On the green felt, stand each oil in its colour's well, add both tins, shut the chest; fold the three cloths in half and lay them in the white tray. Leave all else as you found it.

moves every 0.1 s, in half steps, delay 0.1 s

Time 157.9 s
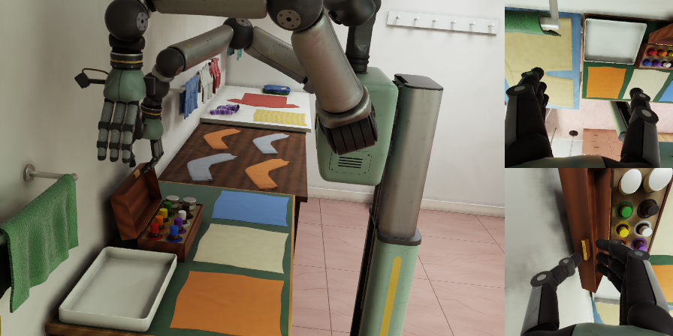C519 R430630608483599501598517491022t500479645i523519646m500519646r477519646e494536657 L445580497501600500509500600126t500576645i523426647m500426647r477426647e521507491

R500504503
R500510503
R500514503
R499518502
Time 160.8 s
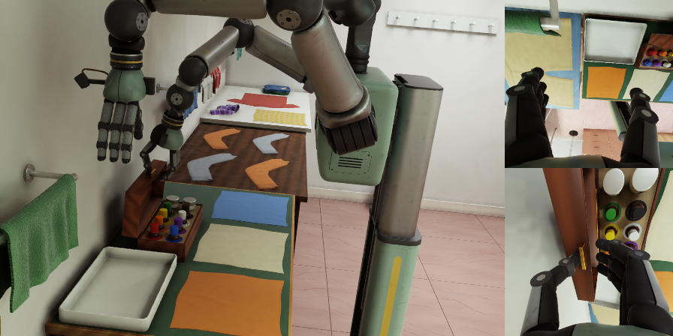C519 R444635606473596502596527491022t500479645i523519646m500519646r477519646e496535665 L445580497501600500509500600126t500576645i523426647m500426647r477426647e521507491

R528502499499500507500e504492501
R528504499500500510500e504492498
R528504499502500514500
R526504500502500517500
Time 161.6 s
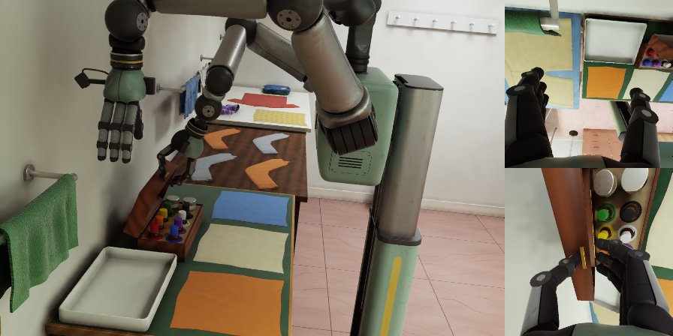C519 R453637606454589504588546492022t500480644i523519646m500519646r477519646e496533663 L445580497501600500509500600126t500576645i523426647m500426647r477426647e521507491

R517504501501500516500
R516504502502500514500
R514504501503500512500
R513502500501500511500
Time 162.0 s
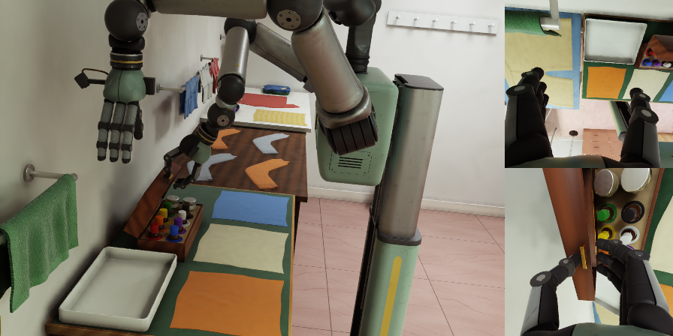C519 R456638605445584505583555492022t500480644i523519646m500519646r477519646e496533660 L445580497501600500509500600126t500576645i523426647m500426647r477426647e521507491

R510502500500500510500
R509502502501500508500
R507502501
R504500501499500502500
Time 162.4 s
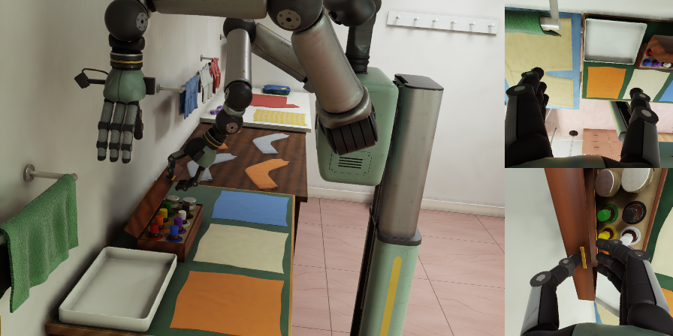C519 R457638605439579506579561493022t500480644i523519646m500519646r477519646e496533656 L445580497501600500509500600126t500576645i523426647m500426647r477426647e521507491

hold
hold
hold
hold
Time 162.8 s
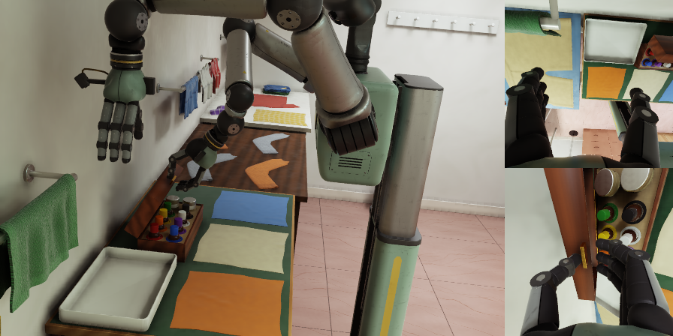C519 R458639605439579506578561492021t500480644i523519646m500519646r477519646e495533656 L445580497501600500509500600126t500576645i523426647m500426647r477426647e521507491

R503498502
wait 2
R506504502500500503500
R509508502
R513510500501500506500
R517510501499500507500
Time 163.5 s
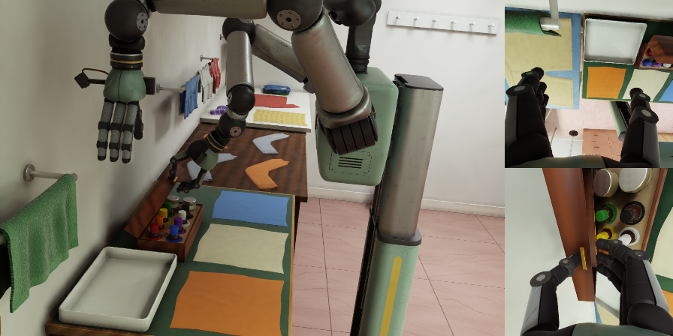C519 R459640605437578506577563492021t500480644i523519646m500519646r477519646e495534655 L445580497501600500509500600126t500576645i523426647m500426647r477426647e521507491

R521510499499500507500e500500464
R523512500502500507500e502494451
R524514498501500508500e503498447
R524514498501500508500e505502448
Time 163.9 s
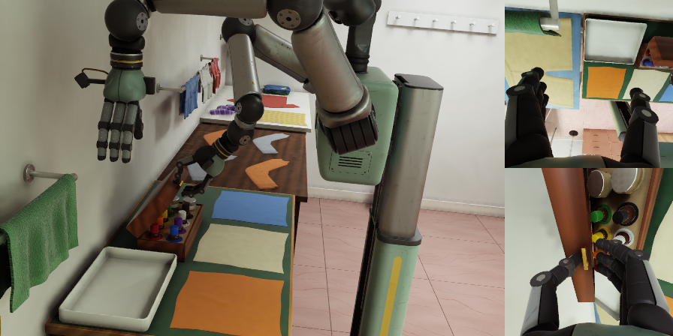C519 R463643605432573506573568493021t500480644i523519646m500519646r477519646e495533643 L445580497501600500509500600126t500576645i523426647m500426647r477426647e521506491

R522516502501500508500t500500501e502510451
R522516502501500508500
R519516502501502506500t500499501
R517516501501500506500
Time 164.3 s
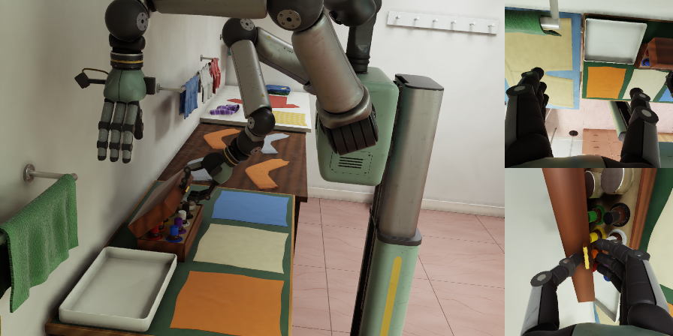C519 R467646604428570507569572494021t500480645i523519646m500519646r477519646e496535635 L445580497501600500509500600126t500576645i523426647m500426647r477426647e521507491

R512512501501500506500
R509510502
R506506502500500503500
hold
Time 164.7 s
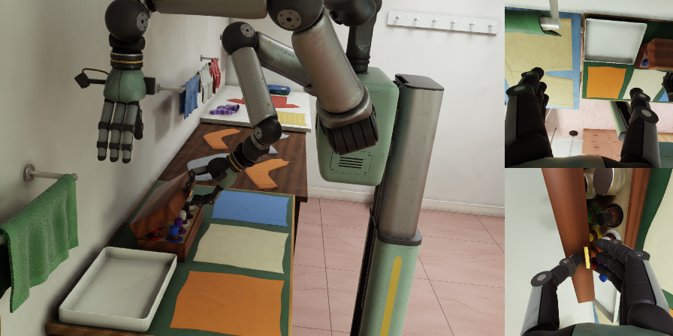C519 R469648604426567507567574494021t500480645i523519646m500519646r477519646e496538628 L445580497501600500509500600126t500576645i523426647m500426647r477426647e521507492

hold
hold
R498496503499500504500t500494500i500504500m500504500r500504500
R495492504501502508500t500489500i500507500m500507500r500507500
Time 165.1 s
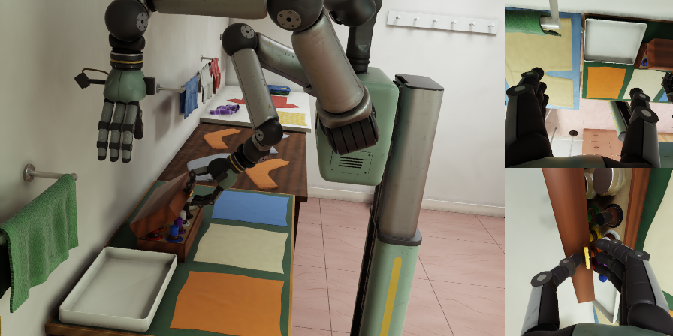C519 R469648604425566507566575494021t500480645i523519646m500519646r477519646e496539627 L445580497501600500509500600126t500576645i523426647m500426647r477426647e521507492

R496492502501502508500t500484500i500510500m500510500r500510500
R499492502500500510500t500481500i500511500m500511500r500512500
R499492502501500508500t500480499i500512500m500512500r500512500
R499492502t500485499i500512500m500512500r500512500
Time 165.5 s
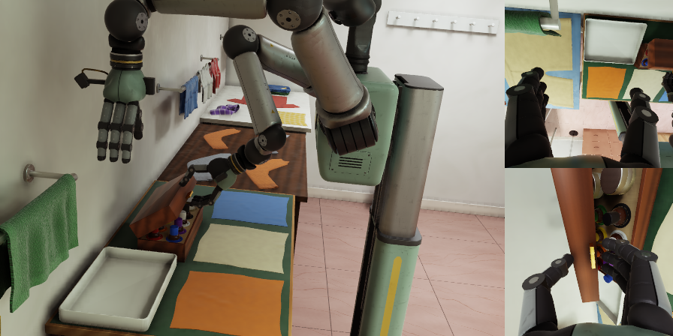C519 R468646604421561507560580494048t500464645i523530646m500530646r477530646e498540622 L445580497501600500509500600126t500576645i523426647m500426647r477426647e521507492

R498492503500500503500t500492500i500511500m500512500r500511500
R498492503t500498500m500508500
R498492503t500501501m500504500
R499494502e502488504
